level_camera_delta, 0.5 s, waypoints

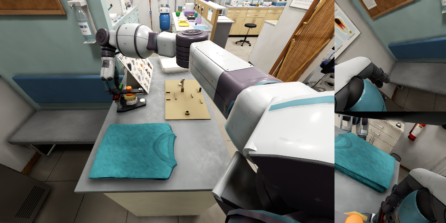R -292 428 595, 1 100 1, -12 1 -99, 15, tips 21 39 153, 34 72 154, 9 76 155. L -563 105 208, 0 100 0, 73 0 -68, 119, tips 22 14 152, 30 -130 154, 6 -130 154. Base. Head -47 45. Camera 571, 0 71 70, 100 0 0

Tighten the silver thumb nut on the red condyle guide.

R502500499501613501486t502516495i498493497m499490496 L501500500500500500500 B500500500
